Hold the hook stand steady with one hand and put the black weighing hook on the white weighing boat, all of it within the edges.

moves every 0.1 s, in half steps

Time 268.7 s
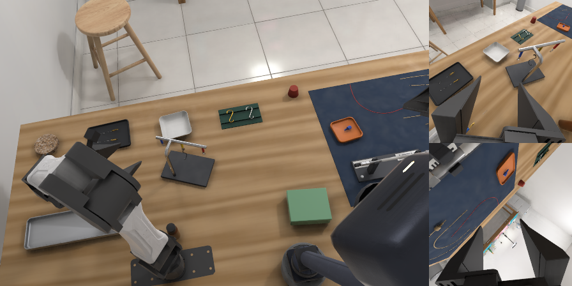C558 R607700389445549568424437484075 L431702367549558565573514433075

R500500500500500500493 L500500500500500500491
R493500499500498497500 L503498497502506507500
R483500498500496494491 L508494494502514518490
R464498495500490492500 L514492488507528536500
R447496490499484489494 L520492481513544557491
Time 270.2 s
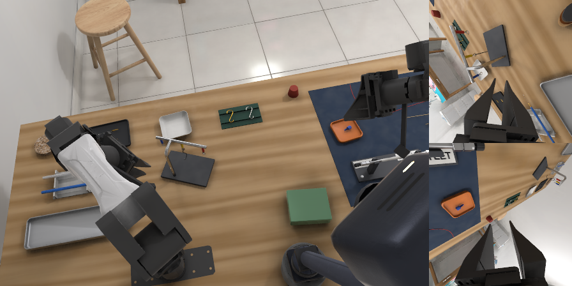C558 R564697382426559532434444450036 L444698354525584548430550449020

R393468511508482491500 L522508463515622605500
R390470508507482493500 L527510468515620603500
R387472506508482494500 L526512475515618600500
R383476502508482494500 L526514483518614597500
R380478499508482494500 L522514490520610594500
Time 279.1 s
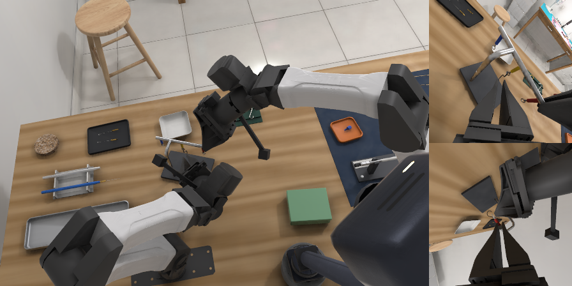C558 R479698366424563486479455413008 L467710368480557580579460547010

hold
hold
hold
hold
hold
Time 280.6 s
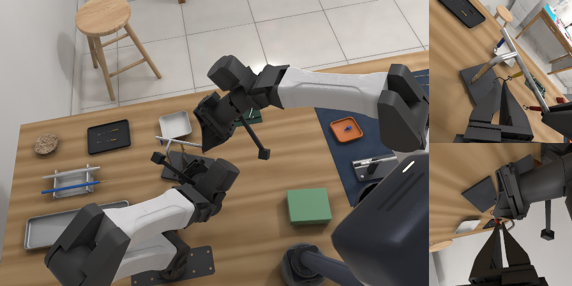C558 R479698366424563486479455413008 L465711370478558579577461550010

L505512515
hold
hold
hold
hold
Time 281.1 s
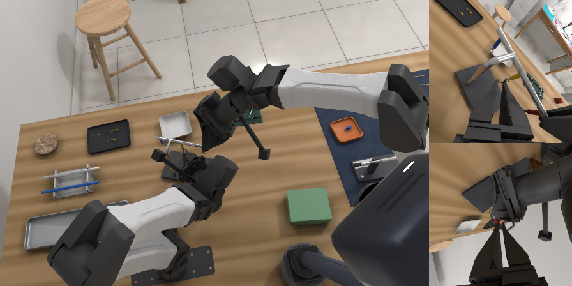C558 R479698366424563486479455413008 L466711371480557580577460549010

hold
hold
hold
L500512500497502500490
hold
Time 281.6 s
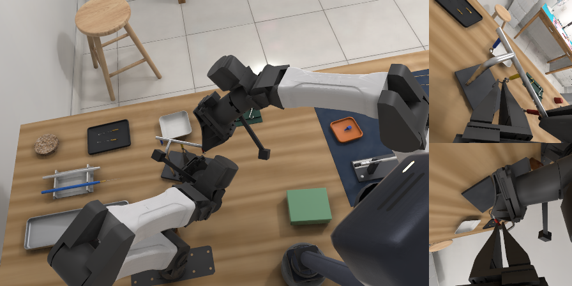C558 R479698366424563486479455413008 L466711372480557580577459549001

hold
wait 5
L500508497503500497500
L500504497508496494500
L501502499514492488500
L501502499519488482500
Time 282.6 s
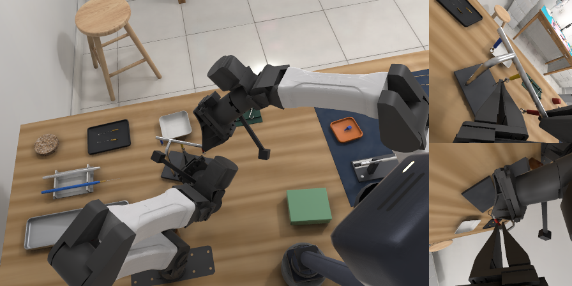C558 R479698366424563486479455413008 L467711372480556580577457548000

L501500499523484475500
L501500499527480470500
L500498500530478467500
L500498500531476466500
L499498501532476464500
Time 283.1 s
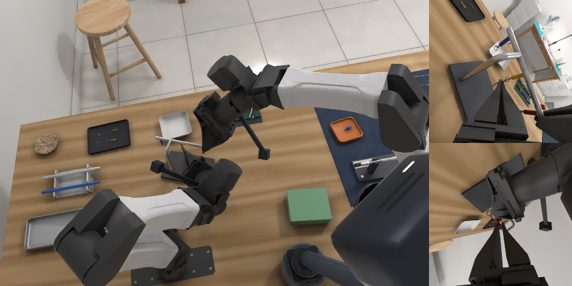C558 R479698366424563486479455413008 L467711372480548585564441549000

L499496501535476464500
L505488507536476463500
L510478509538476461500
L512478511534480466500
L513478509528484469500
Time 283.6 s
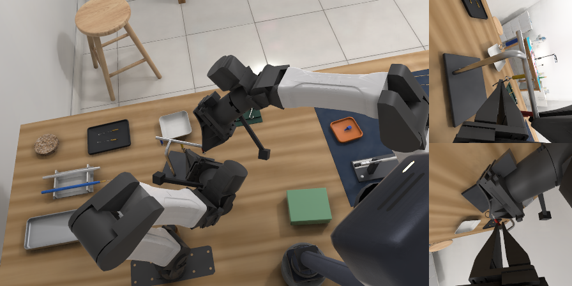C558 R479698366424563486479455413008 L468710373476538589548424545000

hold
L509482508
L507484507514494488500
hold
L507486507
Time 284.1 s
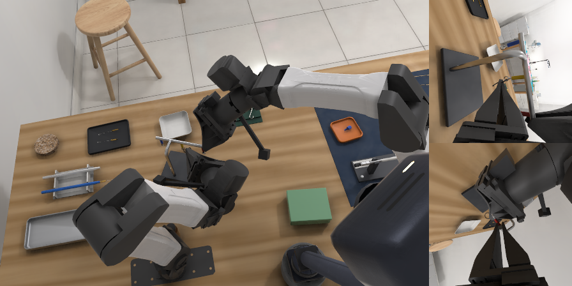C558 R479698366424563486479455413008 L468710373476535590542420543000

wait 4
L504490504506496497500
L503492503503496500500
L500492500503492500500
L501490499503490497500
L501490499503490497500
L501488496504488498500
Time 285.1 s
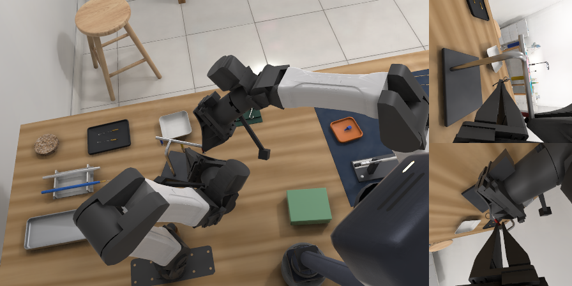C558 R479698366424563486479455413008 L468710373474535590540419543000

L501484496506488497500
L501480493507490495500
hold
L501480496506492497500
hold
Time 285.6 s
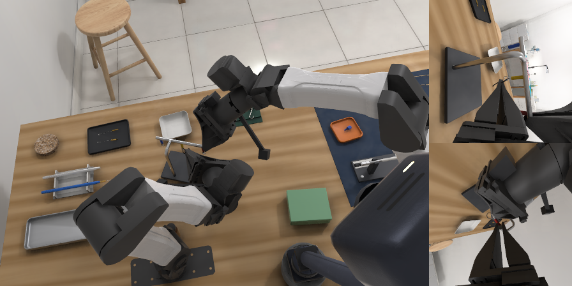C558 R479698366424563486479455413008 L468709372471535589537418544000

hold
hold
hold
hold
hold
L510490504501500496500
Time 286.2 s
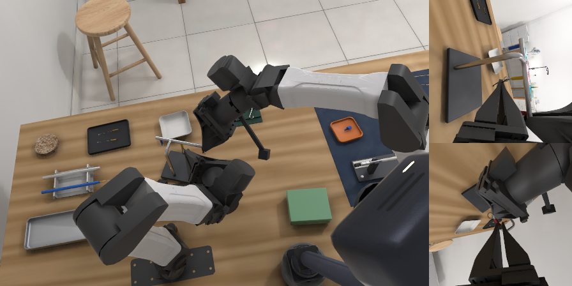C558 R479698366424563486479455413008 L467709371470535589536418545000

L514496505498504493500
L514498502495504493500
L511498499493504493500
L511498497490504493500
L510494492488504492500
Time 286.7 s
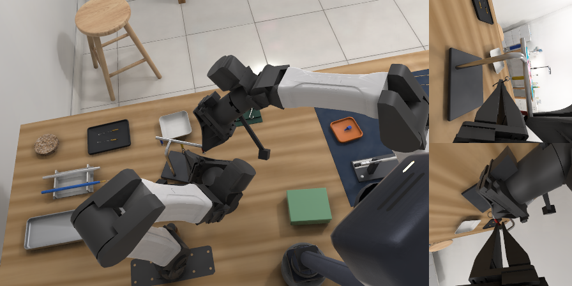C558 R479698366424563486479455413008 L468709371470537588536419546000

L509494490485506492500
L508494483483506492500
L507492480480508493500
L507486474477508490500
L504472463468510485500
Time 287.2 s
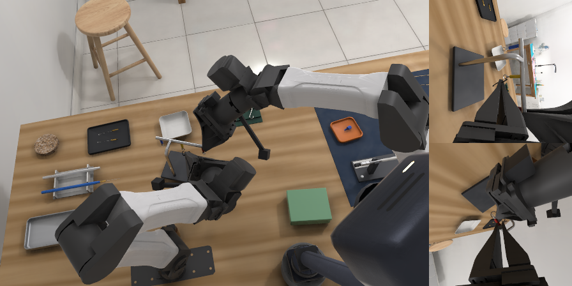C558 R479698366424563486479455413008 L469707369475545586534421551000

L499456450459512477500
L483434444445506469500
L462418438429500462500
L436420445414490458500
L423432454407482451500
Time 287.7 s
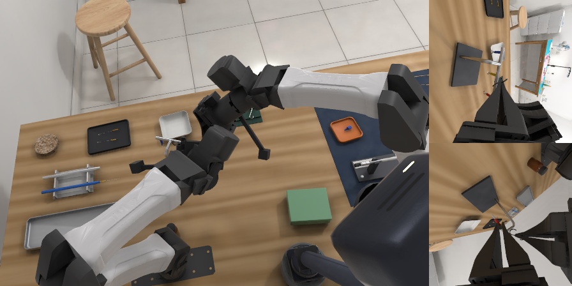C558 R479698366424563486479455413008 L466690366487564576517426565000

L422460473406480440500
L438490500416480426500
L460522547435476411500
L481544593455470400500
L509564621473464402500
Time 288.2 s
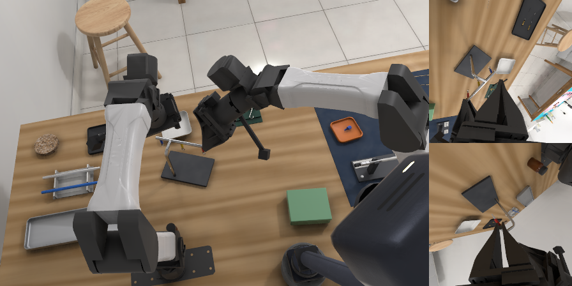C558 R479698366424563486479455413008 L447684373501590543472459587000

L531580633484460407500
L549606625492456417500
L551624616498452425500
L542624611505454435500
L530622598510458444500
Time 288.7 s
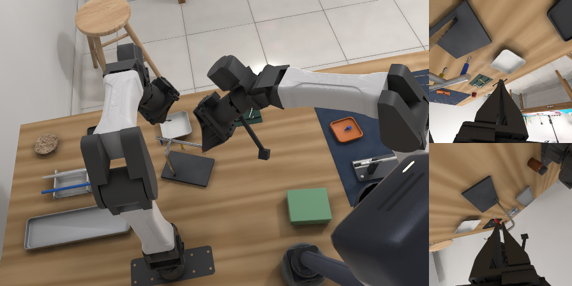C558 R479698366424563486479455413008 L451706394534587537438491578000

L519602577511466456500
L513570560512474465500
L511536548
hold
hold
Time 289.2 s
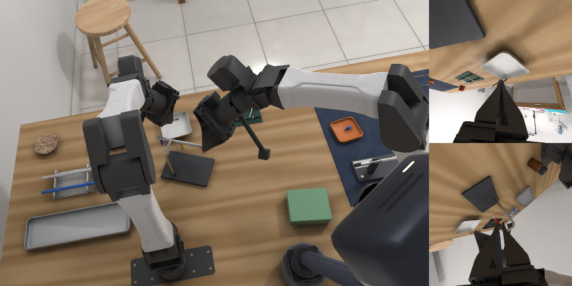C558 R479698366424563486479455413008 L453716401541580544428499569000

hold
hold
L503518500498496493500
hold
hold
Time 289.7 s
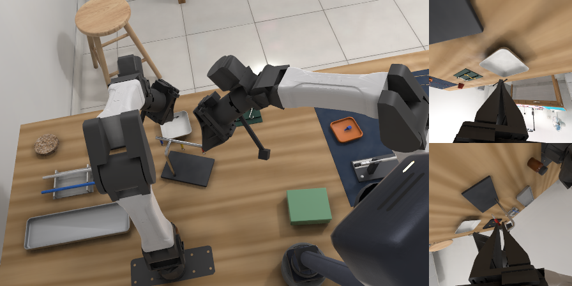C558 R479698366424563486479455413008 L453715403542578547427498569000

hold
L501516499
L501516499498498496500
L504524501499500499500
L507532504499502501500
L507544507497502503500
L505556510496502504500
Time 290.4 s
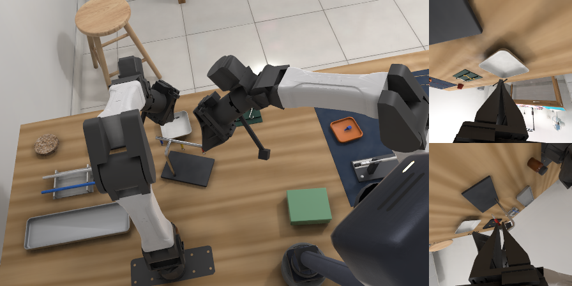C558 R479698366424563486479455413008 L454717403542578547428498569000

L503566511
L503568511
L500562508
L499552507499500504500
L497540506
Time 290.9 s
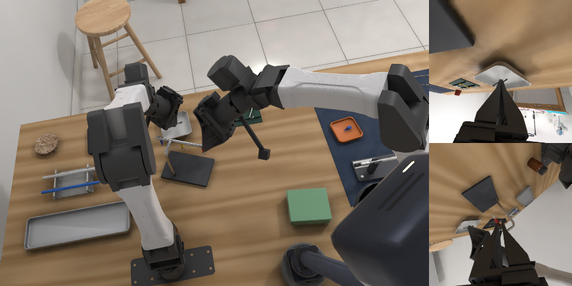C558 R479698366424563486479455413008 L455725404542579545428499570000

L499532504
hold
L500526500
hold
hold
hold
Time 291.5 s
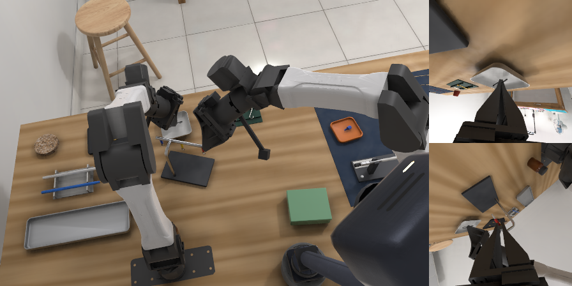C558 R479698366424563486479455413008 L454725405542578546428497569000

hold
L500528494
L500532494496498502500
hold
R497496494500498503518 L500532494496498502514
hold
L500524497496498502500
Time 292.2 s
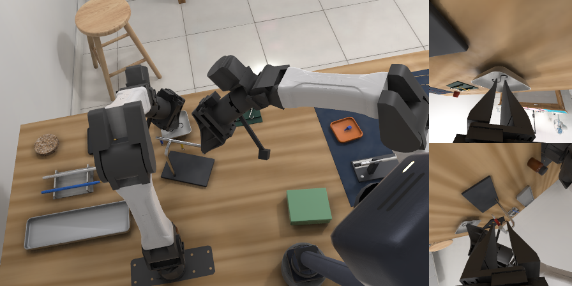C558 R479698366424563486479455413026 L454727405542578546428497569014

hold
R500494497 L498520496496498502500
R511486502 L493498499500500500500
R527476509499500501500 L487474502504500498500
R543464509497502500500 L484456499504502498503
R561450507494508500500 L485440492506502497508
R583434513496516499500 L482412487
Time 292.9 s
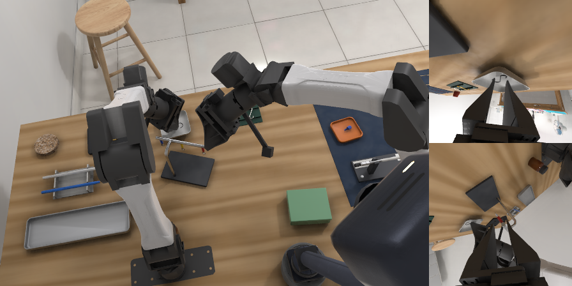C558 R483696368424564488476455414026 L452725404542579546427498569022

R593422514497524497500 L481386483
R587424511497526497500 L482364478508504500500
R575440506496524496500 L482358473
R557468503495520493500 L487378469
R541494499 L493408466
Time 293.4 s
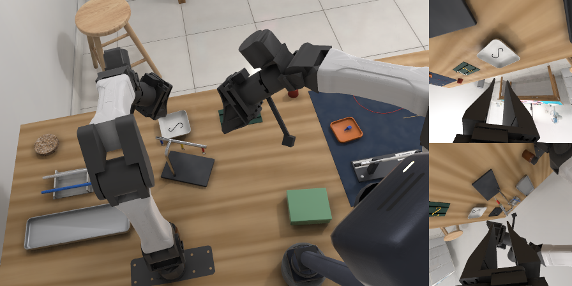C558 R493683370421561495470454416026 L448707403541576550427494568022

L500442467
hold
hold
hold
hold
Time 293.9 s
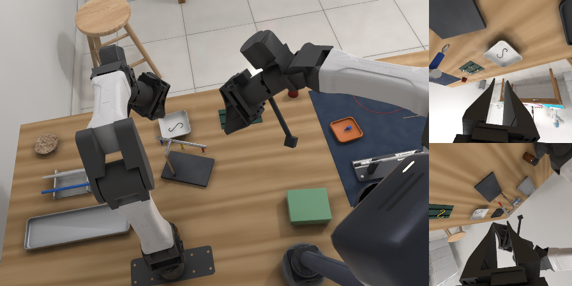C558 R494684370422563496467454418026 L448703399542578547428497569022

hold
hold
hold
hold
hold
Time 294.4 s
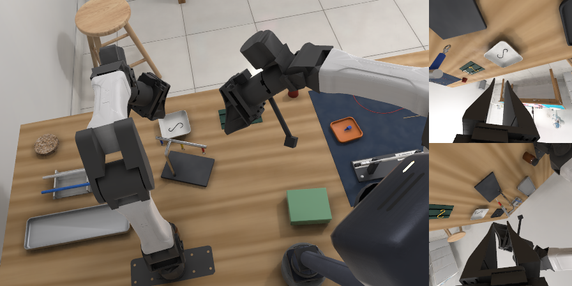C558 R494684370422563496467454418026 L448703399542578546428498569022

hold
hold
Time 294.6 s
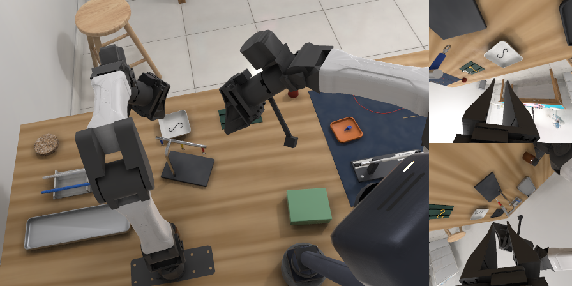C558 R494684370422563496467454418026 L448703399542578546428498569022

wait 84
R516502501
hold
hold
hold
hold
hold
hold
hold
hold
hold
hold
hold
hold
hold
hold
hold
hold
hold
hold
hold
hold
hold
hold
hold
hold
hold
hold
hold
hold
hold
hold
hold
hold
hold
hold
hold
hold
hold
hold
hold
hold
hold
hold
hold
hold
hold
hold
hold
hold
hold
hold
hold
hold
hold
hold
hold
hold
hold
done
